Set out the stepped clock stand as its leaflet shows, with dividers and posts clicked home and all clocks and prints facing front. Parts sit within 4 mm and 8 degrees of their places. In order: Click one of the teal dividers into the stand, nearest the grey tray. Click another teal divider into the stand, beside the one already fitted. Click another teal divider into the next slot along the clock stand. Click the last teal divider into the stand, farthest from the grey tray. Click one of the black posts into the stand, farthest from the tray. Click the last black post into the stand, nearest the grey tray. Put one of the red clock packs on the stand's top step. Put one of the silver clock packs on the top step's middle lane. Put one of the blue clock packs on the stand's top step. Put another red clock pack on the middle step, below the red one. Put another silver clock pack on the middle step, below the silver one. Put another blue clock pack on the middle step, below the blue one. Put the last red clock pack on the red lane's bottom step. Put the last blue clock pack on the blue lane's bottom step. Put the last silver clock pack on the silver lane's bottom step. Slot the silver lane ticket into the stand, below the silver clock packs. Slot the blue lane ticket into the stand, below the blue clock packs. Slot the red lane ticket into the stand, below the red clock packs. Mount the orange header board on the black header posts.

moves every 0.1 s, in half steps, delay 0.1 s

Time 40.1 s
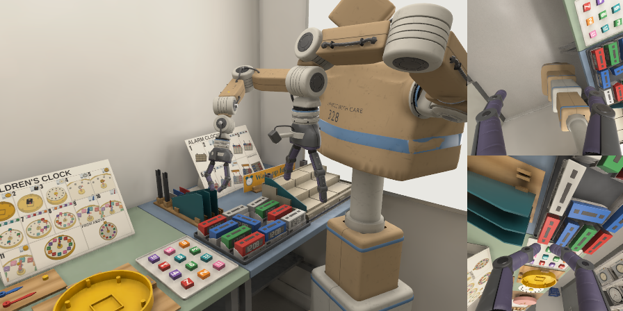C517 R477620543485594469588498452014t500485646i500515647e510527610 L539577436501600500460500592126t500575646i500426647e579499403

B504493518
R506496500
hold
hold
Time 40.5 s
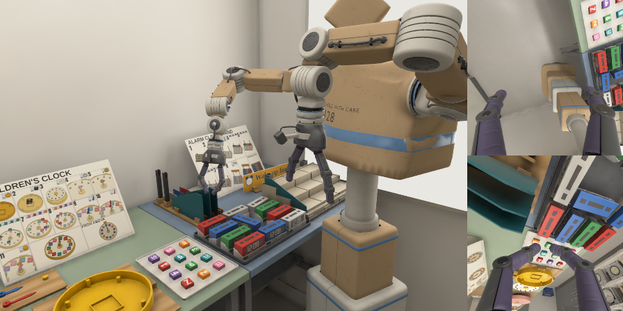C517 R474620538486594468590498456014t500485646i500515647e501527606 L541577435500600500456500590126t500575646i500426647e583499403

hold
R496496512500486500500
R492494524500468500500
R488494538500452500500
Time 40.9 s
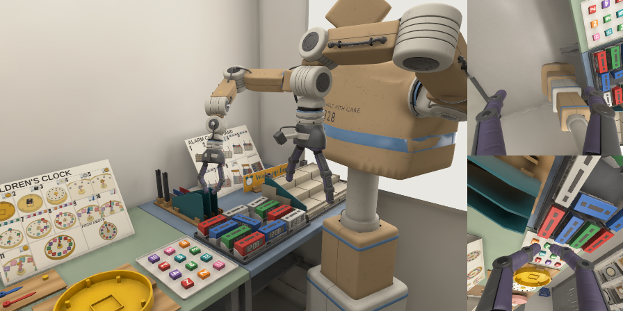C517 R473620541490594467594498467014t500485646i500515647e502527608 L540577435501600500456500590126t500575646i500426647e583499404

R483492548501444502500
R481492555501438502500
R481492560500436500500e496498495
R480492564500436500500e492504484
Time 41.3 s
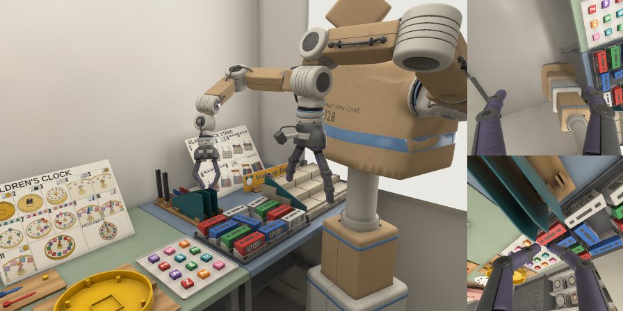C517 R470619551503594465600499505014t500485646i500515647e503526610 L540577435500600500456500590126t500575646i500426647e583499404

R480494569500436500500e484506474
R481494572501436502500e483506459
R481496571501438502500e476508445
R483504559503450501500e477516436
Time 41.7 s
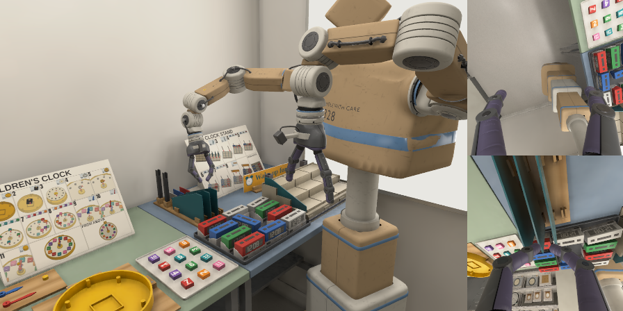C517 R464618569520593470584500555014t500485646i500515647e500527604 L540577435500600500456500590126t500575646i500426647e583499404

R488510545503462501500e479524440
R495520523503478501500e487528452
R503526508e494530470
R507518502
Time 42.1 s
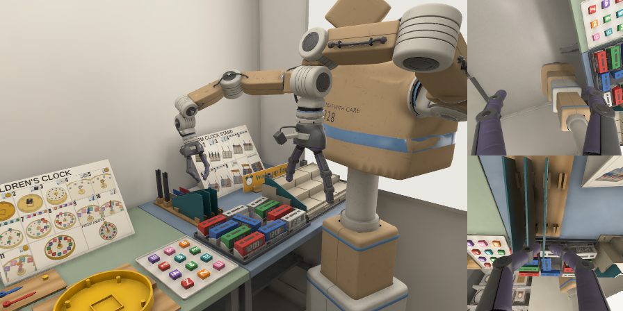C517 R462622575525594475573499569014t500485646i500515647e497531597 L540577435500600500456500590126t500575646i500426647e583499404

hold
R504498499
hold
hold
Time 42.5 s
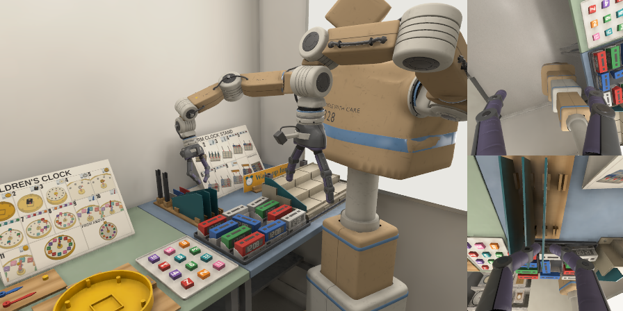C517 R462624575524594475573499569014t500485646i500515647e497533596 L540577435500600500456500590126t500575646i500426647e583499404

hold
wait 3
R508496497
hold
hold
